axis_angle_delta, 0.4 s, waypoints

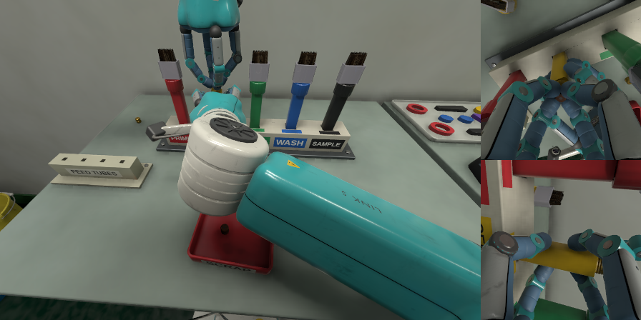R 450 127 94, 91 33 -27, 42 -58 70, 29, tips 0 -21 122, 18 0 123, 0 21 122, -19 0 122. L 453 129 144, 0 1 -100, 50 -86 -1, 6, tips 0 9 121, 9 0 122, 0 -10 122, -11 0 122. Base. Head 12 46. Camera 155 17 268, 68 15 -72, 22 -98 0

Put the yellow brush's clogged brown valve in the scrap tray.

right position: 0.0 0.0 -0.1; rotation: -0.09 0.47 0.88 0.3; gripper: 1.3; thumb: 0.0 1.8 -1.0; index: -2.7 -0.2 -1.7; middle: 0.0 -2.4 -1.3; ring: 2.7 -0.2 -1.8
left position: 0.0 0.0 0.4; rotation: 0.00 0.01 -1.00 42.7; gripper: 0.0; thumb: 0.0 -1.7 -1.2; index: -2.8 0.0 -2.2; middle: 0.0 2.8 -2.1; ring: 2.8 0.0 -2.1
base: 0.0 0.0 0.0
